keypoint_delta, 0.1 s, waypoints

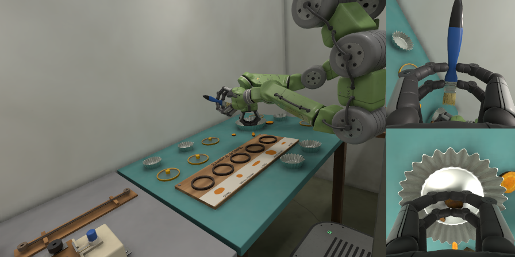R 263 403 1183, 2 99 10, 98 0 -19, 0, tips 18 -8 131, 18 5 131, -18 6 130, -18 -6 131. L 84 208 983, -73 18 66, 17 -89 43, 10, tips 18 15 130, 18 -11 130, -18 -18 130, -18 19 130. Base. Camera 413, -5 30 95, 99 15 0

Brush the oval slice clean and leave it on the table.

R500500499495501500504501499t500502499i500496498m500497498r500504499 L500500500498510496502492505t500495497i498510494m498508497r498490496 B500500500
